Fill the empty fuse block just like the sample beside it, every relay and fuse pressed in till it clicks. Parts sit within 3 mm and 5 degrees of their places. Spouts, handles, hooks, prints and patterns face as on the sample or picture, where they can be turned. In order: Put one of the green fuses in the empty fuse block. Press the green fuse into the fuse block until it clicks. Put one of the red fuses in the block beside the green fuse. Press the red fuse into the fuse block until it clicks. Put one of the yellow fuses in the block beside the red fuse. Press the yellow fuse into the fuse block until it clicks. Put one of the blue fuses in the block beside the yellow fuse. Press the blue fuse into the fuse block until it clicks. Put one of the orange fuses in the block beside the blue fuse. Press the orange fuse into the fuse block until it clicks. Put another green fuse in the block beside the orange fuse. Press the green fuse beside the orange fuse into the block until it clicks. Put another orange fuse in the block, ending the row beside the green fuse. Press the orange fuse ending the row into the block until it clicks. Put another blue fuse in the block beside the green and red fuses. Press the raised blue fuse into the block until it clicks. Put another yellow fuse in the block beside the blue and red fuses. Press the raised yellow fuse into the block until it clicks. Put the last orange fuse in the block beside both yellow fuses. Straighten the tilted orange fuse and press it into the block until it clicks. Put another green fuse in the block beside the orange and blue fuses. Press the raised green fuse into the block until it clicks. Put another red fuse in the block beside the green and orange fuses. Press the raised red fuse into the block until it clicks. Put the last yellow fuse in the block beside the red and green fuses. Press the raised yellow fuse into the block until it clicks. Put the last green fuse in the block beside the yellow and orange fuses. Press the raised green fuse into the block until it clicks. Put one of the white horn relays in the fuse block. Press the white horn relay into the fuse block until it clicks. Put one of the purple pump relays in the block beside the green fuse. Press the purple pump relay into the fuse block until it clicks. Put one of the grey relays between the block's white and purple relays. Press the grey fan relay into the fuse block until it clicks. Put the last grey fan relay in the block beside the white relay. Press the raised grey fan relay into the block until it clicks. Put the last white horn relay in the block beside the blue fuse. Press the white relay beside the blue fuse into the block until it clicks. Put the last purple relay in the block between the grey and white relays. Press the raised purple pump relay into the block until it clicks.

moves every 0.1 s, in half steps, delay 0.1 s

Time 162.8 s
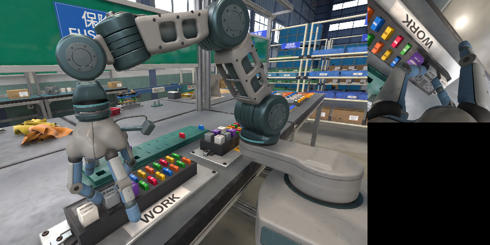C517 R456560327500600500431500428024t500479657i599500656m500522657r392500651e520478357

hold
R499506502
hold
hold
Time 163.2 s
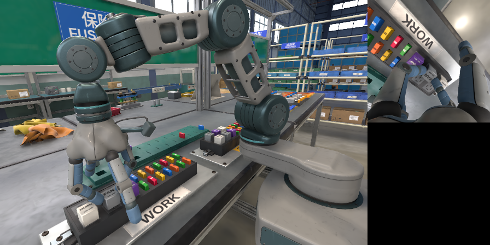C517 R456561327500600500431500428024t500479657i599500656m500522657r392500651e520479357

R500498500t500505498m500492497
R500492500t500501500m500500501
R500492500t500498500m500502500
R500492500t500496500m500503499
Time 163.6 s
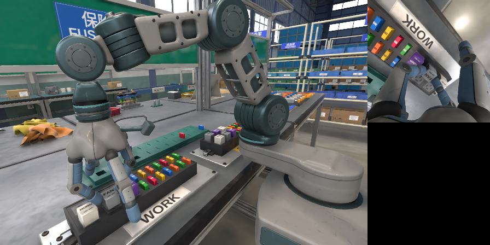C517 R456560327500600500431500428028t500478658i599500656m500524658r392500651e520478357

hold
R500496500t500497500i503500498r498500499
R500490500i513500492m500501500r493500495
R500484500t500499500i515500491m500501500
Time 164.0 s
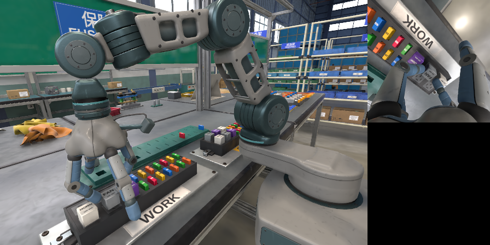C517 R456559327500600500431500428033t500474657i601500654m500526657r391500650e520478357

R501482498t500499500i514500490r494500495
R501486498i512500491r494500495
R500492500r494500495
Ri506500495r493500494
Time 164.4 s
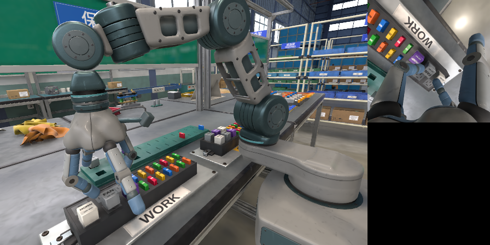C517 R456555327500600500431500428035t500473657i618500643m500527657r383500644e520478357

Ri504500496r494500495
Ri503500497
hold
Rt500505500m500496500
hold
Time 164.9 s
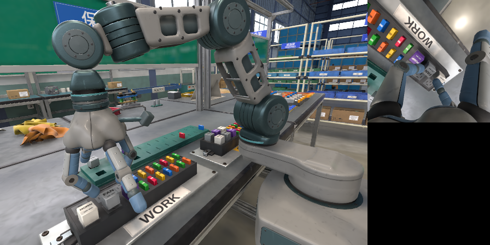C517 R456555327500600500431500428035t500473657i624500639m500527657r376500639e520478357

Rt500505500
Rt500505500m500496500
Rt500505500m500496500
Rt500505500m500496500
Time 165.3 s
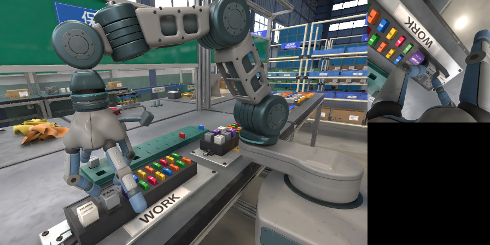C517 R456555327500600500431500428024t500479657i624500638m500522657r376500638e520478357

Rt500505500m500496500
Rt500505500m500496500
Rt500505500m500496500
Rt500505500m500496500
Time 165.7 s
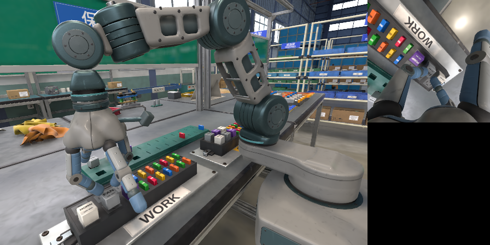C517 R456555327500600500431500428012t500486658i624500638m500517657r376500638e520478357

Rt500505500m500496501
Rt500505500m500496501
Rt500504500m500495500
Rm500494500
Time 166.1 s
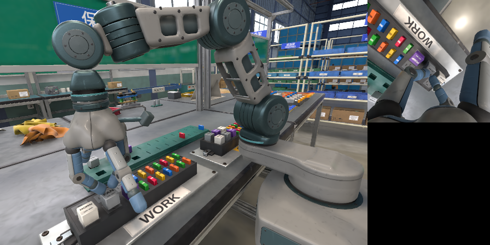C517 R456555327500600500431500428001t500493658i624500638m500512658r376500638e520478357

R500504500m500494500
R502512501t500506497m500492496
R501518503i495500505m500491494r505500505
R501522503t500504498m500496497
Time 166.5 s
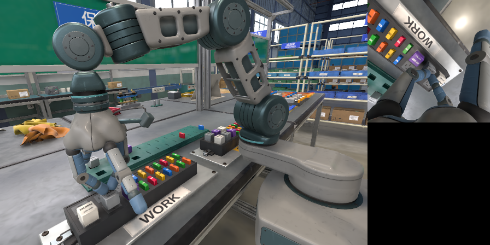C517 R456556327500600500431500428000t500493658i624500638m500509659r376500638e520478357

R502524501t500506496m500490494
R500532500t500513492i497500502m500479487r503500502
R500534500t500519488i496500503m500469479r504500503
Rt500519488i493500505m500471480r507500505
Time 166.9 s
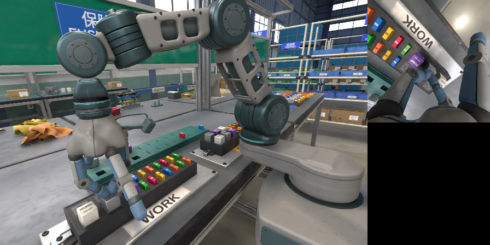C517 R456559327499600500431499428000t500495657i618500644m500508657r382500644e520478357

R501518503i493500505r507500505
R501506503i493500505r507500505
R501492503i493500505r507500505
R501478503i493500505r507500505
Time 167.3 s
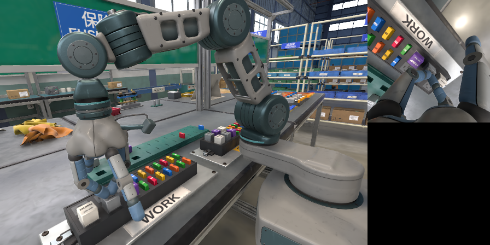C517 R456559327499600500431499428000t500495656i611500649m500508657r389500649e520478358

R500472500
Ri499500500r501500501
Ri503500498r497500498
Ri504500497r496500497
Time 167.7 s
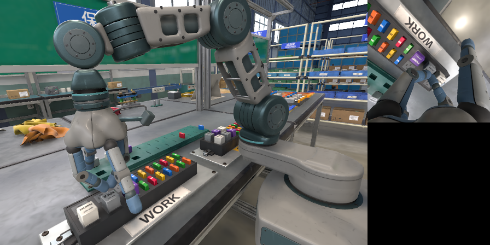C517 R456555327500600500431500428000t500495656i605500653m500508657r395500653e521477358

hold
R500496500t500517488m500472480
R500484500t500507493i505500497m500484487r495500496
R498472506t500487499i507500495m500506497r494500496
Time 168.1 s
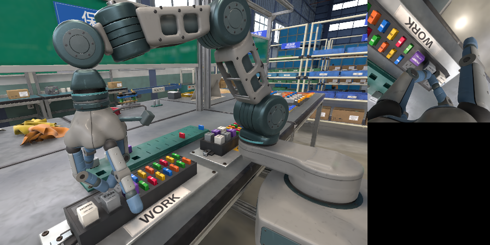C517 R456555328500600500431500428000t500495656i609500650m500508657r391500651e521477358

R486472522t500476502i513500490m500523501r488500490
R469480544t500478502m500525503r489500491
R452490568t500485502i508500493m500518503r491500492
R443496581
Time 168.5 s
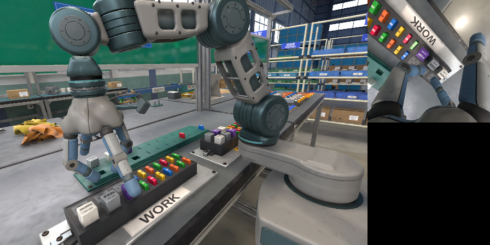C517 R452549334500600500431500428036t500472657i621500641m500528657r379500641e518478360

R438500588t500498500m500502500
R438500590500498500500e456532527
R438500590i501500499m500499500
R438500590
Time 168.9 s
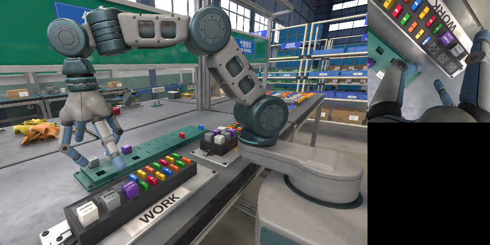C517 R441549350501600500432500427044t500469657i623500639m500531658r376500638e511482364

R436500588t500501500
R437504586m500499500
R443512581
R449524571e450540509
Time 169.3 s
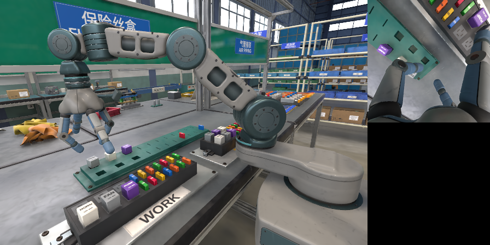C517 R428549369501600500432500427042t500470657i624500638m500531658r376500638e499490370

R459544553e463532503
R472560537e475528506
R484560522
R493546508
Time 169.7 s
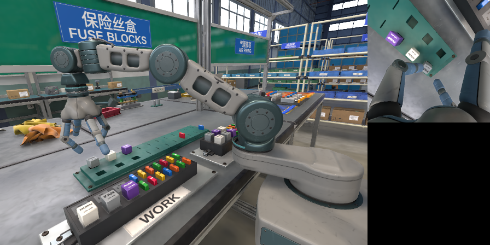C517 R419560382501600500432500427041t500470657i624500638m500530658r376500638e489499372

R498526499
hold
hold
hold
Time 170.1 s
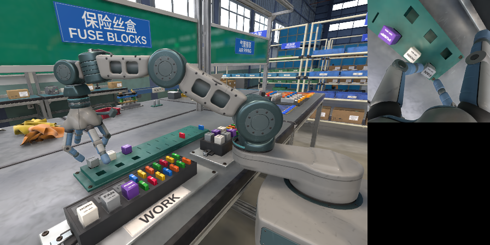C517 R418564383501600500432500427041t500470657i624500638m500530658r376500638e489499372

hold
R502512501500490500500t500505500m500495500
R502522501499482502500
R500522500500486500500t500505500m500495500
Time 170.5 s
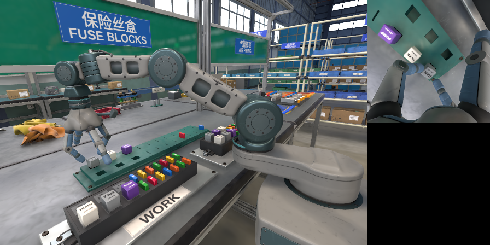C517 R418567383500600500437500423034t500474657i624500638m500527658r376500638e490499373

R500512500t500505500m500495500
Rt500505500m500495500
Rt500505500m500495500
Rt500502499m500496498
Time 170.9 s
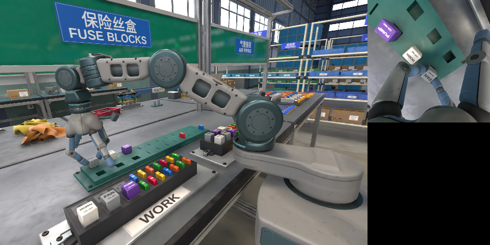C517 R418568383500600500439500421027t500478658i624500638m500523658r376500638e489500373

R500496500t500505497i498500502m500490495r502500502
R500480500t500509495i494500505m500484492r506500505
R501460498i493500506r507500506
R505444485t500510496i493500506m500484493r507500506
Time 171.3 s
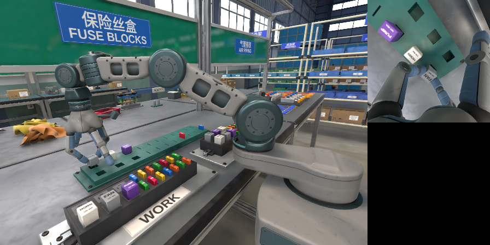C517 R418565383500600500438500421025t500478657i620500641m500522657r380500642e490500373

R512440466500502500500t500509496i493500505r507500505
R524452440500504500500i493500505r507500505
R533470420500504500500i493500505r507500505
R537484409500504500500i493500505r507500505
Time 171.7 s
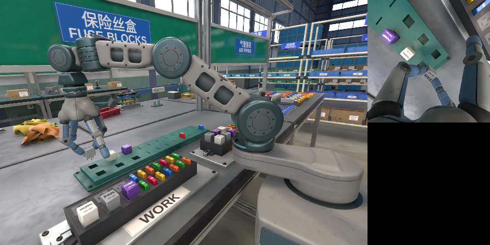C517 R423554371500600500437500423024t500478657i611500649m500522657r389500649e495491367

R538494401500506500500i493500505r507500504
R539498399500506500500i496500502r504500502
R540500400498506499500i500500499r502500501
R540500402498504499500i503500498r504500502
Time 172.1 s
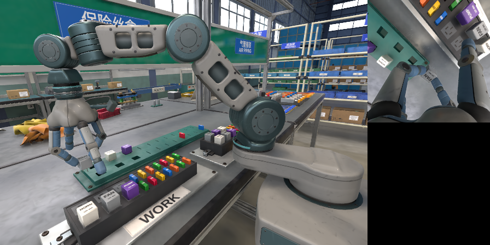C517 R431554350499600500433500426024t500478657i606500652m500522657r395500652e503483359

R538500401498504499500
R536502407
R532506418501502498500i502500499r504500502
R522514444
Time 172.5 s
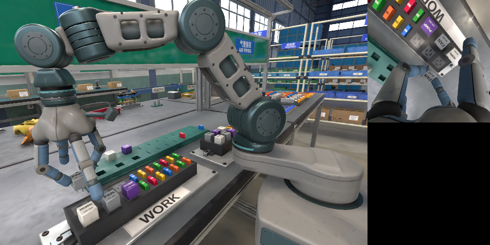C517 R438554331500600500431500427024t500478657i608500651m500522657r399500654e507480351

R511518470
R503512491
R503504499
hold
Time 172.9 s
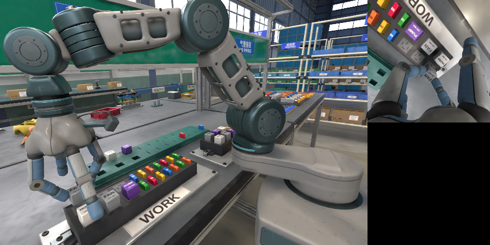C517 R440557327500600500431500427024t500478657i609500650m500522657r401500655e507480349

R500500500
hold
R500502500
R502508501
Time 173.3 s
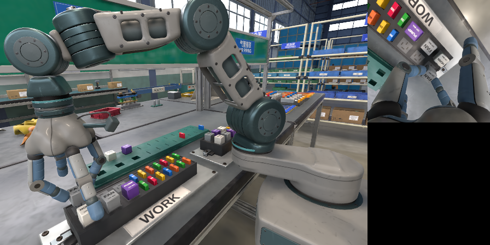C517 R440557327500600500431500427024t500478657i609500650m500522657r401500655e507480349

R502514501
R500514500
R500514500
R500512500
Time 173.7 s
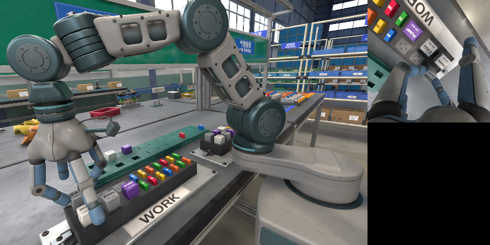C517 R440560327500600500431500427024t500479657i609500650m500522657r401500655e507480349

R500512500
hold
hold
hold
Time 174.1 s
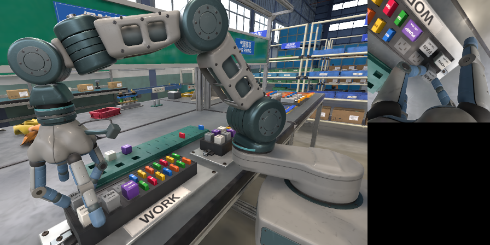C517 R440561327500600500431500427024t500479656i609500650m500522657r401500655e507481349

R499502502t500504498m500492496r501500500
R499496502t500500501m500499500r501500500
R500494500t500498500m500502500r499500500
R502494501t500496500m500504500r499500500
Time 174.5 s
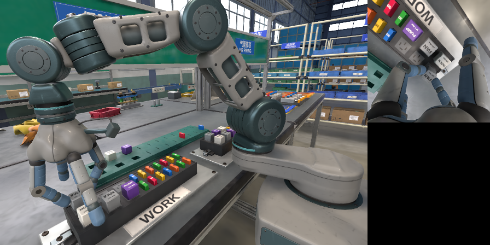C517 R440560327500600500431500427026t500477657i609500650m500523658r402500656e507481349

Rt500497499
R500498500i501500499m500503500r499500499
R500490500t500499500i508500494r487500492
R500480500t500499501i510500492r485500491
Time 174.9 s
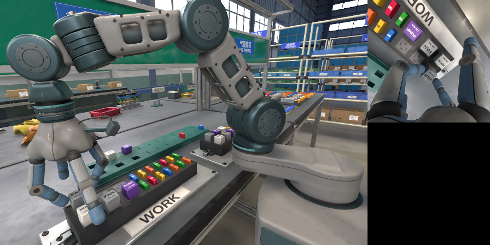C517 R440559327500600500431500427034t500474657i611500649m500527658r398500654e507480349

R499478502i510500492r486500491
R500482500r487500490
Ri505500495r489500491
Ri504500496
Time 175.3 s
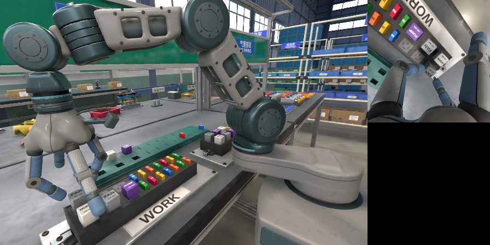C517 R440555327500600500431500427035t500473657i621500641m500527658r380500642e507480349

R499500502
Rr498500498
hold
Rt500505500m500494500
hold
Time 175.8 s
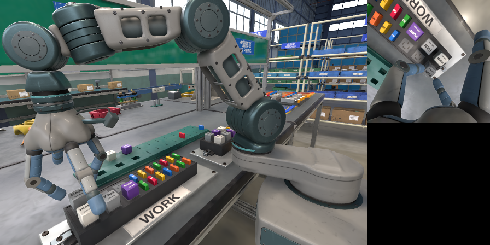C517 R440555327500600500431500427035t500473657i624500638m500527658r377500638e507480349

Rt500505500m500494500
Rt500505500m500494500
Rt500505500m500494500
Rt500505500m500494500
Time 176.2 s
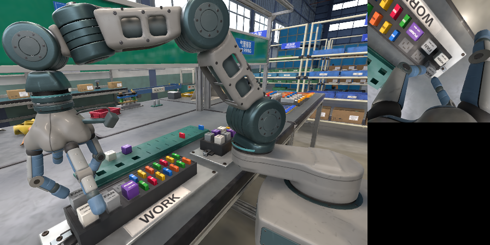C517 R440555327500600500431500427020t500481658i624500638m500519658r376500638e507480349

Rt500505500m500494500
Rt500505500m500494500
Rt500505500m500494500
Rt500505500m500494500
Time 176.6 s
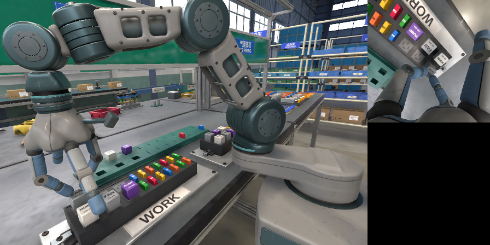C517 R440555327500600500431500427007t500487658i624500638m500512658r376500638e507480349

Rt500505500m500494500
Rm500497499
R500504500t500506497i499500501m500490495r501500501
R502512501t500513493i496500504m500480488r503500503
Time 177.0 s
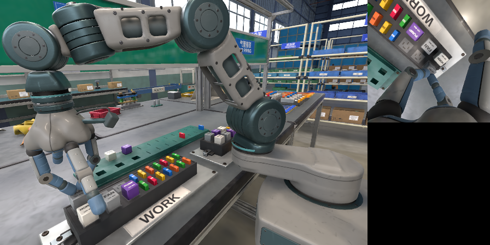C517 R440555327500600500431500427000t500491658i624500638m500508659r376500638e507480349

R501520503t500508496i493500506m500488494r507500506
R501522503t500503498m500494497
R502528501t500510495i493500505m500485491r507500505
R502532501t500517490i493500505m500475483r507500505
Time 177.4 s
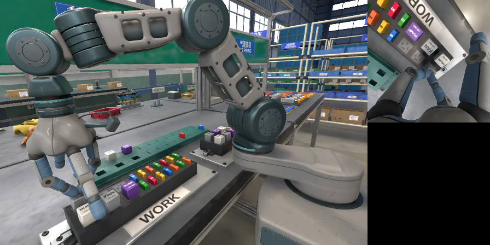C517 R440557327500600500431500427000t500492657i618500643m500506657r382500643e507480349

R502534501t500520487i493500505m500471479r507500505
R500528500i493500505r507500505
R502520501i493500505r507500505
R502506501i493500504r507500504
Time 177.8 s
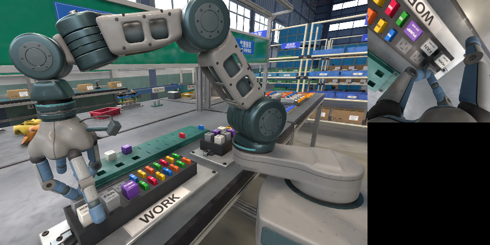C517 R440559327499600500431499427000t500493657i610500649m500505657r389500648e507480349

R502492501i493500504r507500504
R502478501r508500504
R500472500i495500502r507500504
R500484500
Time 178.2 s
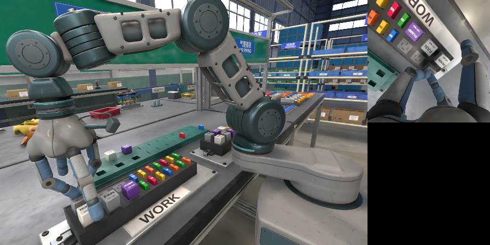C517 R440556327500600500431500427000t500493657i602500654m500506657r399500654e508480349

Ri496500502
Ri498500501
hold
R500498500t500517488m500472479
R499484502t500508493i507500497m500484487r493500496
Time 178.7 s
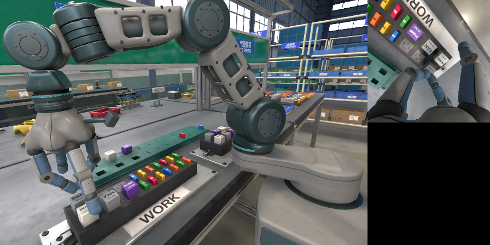C517 R440555327500600500431500427000t500493657i598500656m500506657r403500656e508479349

R500472506t500489499i515500491m500508497r482500489
R497472526t500478501i519500488m500525501r482500489
R492480552t500478502i516500489m500527503r486500490
R485490582t500485502i514500489m500519503r488500490
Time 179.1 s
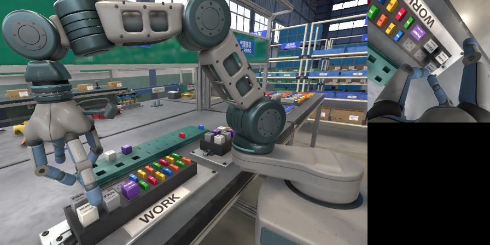C517 R439550331500600500431500427022t500477656i613500647m500519656r386500647e508479352

R483494600t500495501r491500493
R483498606t500499500m500502500r495500496
R485500607r498500498
R482500608
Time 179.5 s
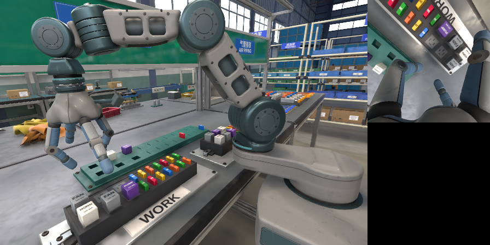C517 R436549349500600500432500427044t500468658i623500638m500531658r377500639e508479359

R482500608t500501500m500499500
R482502608
R483502606t500501500
R484512598m500499500
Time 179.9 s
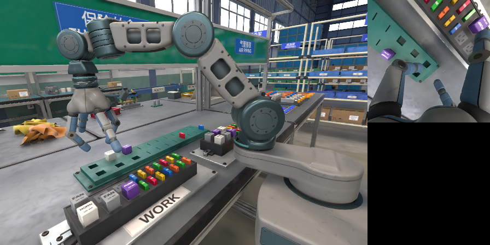C517 R432549374500600500431500427042t500469657i624500638m500531658r376500638e503484371

R486524586
R489546566
R492562546
R496560524
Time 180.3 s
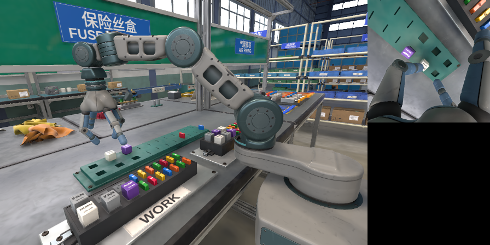C517 R430554390500600500431500427041t500470657i624500638m500530658r376500638e500488377

R498546510
R501524503
hold
hold
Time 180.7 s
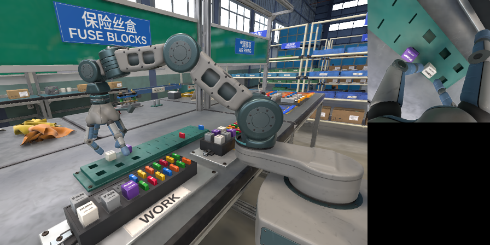C517 R429564394500600500431500427041t500470657i624500638m500530658r376500638e499490379

hold
hold
R499512497t500505500m500495500
R499524497
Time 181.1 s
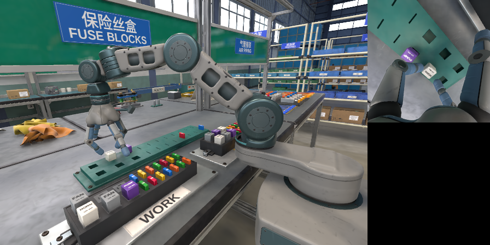C517 R429564393500600500431500427041t500470657i624500638m500530658r376500638e499490379

R501522498t500505500m500495500
R502512501t500505500m500495500
Rt500505500m500495500
Rt500505500m500495500
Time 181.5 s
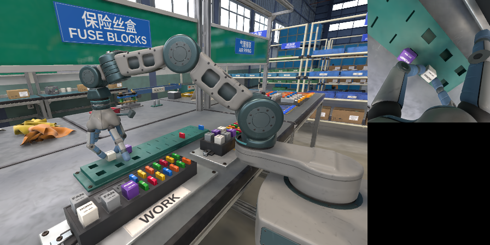C517 R429568393500600500431500427027t500477658i624500638m500523658r376500638e499491379

R500498500t500502499i499500501m500496498
R500496500t500505497i496500504m500490495r502500502
R500482500t500509495i493500506m500484492r504500504
R501462498r507500505
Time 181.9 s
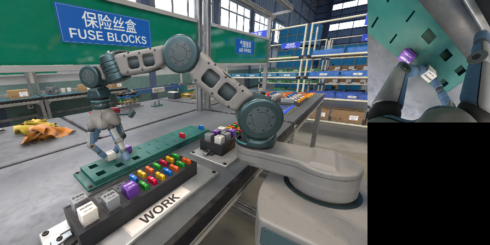C517 R429568393500600500431500427025t500478657i622500640m500522658r377500639e499491379

R506448489t500510496i493500505m500484493r507500505
R513444475i493500505r507500505
R526452452i493500505r507500505
R538466431i493500505r506500504
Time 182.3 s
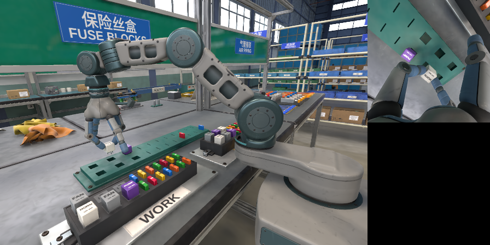C517 R432556388500600500431500427024t500479657i612500647m500522658r386500646e503486375

R546480419i493500505m500484492r506500504
R548492413i493500504r506500504
R550498410498500499500i493500504r505500503e547472476
R548498409r505500503
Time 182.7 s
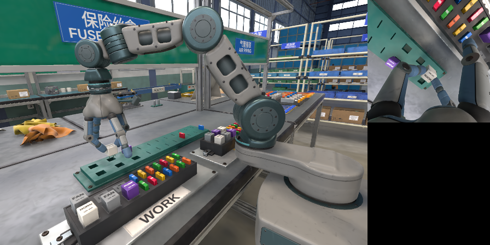C517 R441554372500600501431500427024t500478657i605500652m500522657r393500650e511479370

R549498411i495500503r505500503
R548500409
R546504414r505500503
R540508430
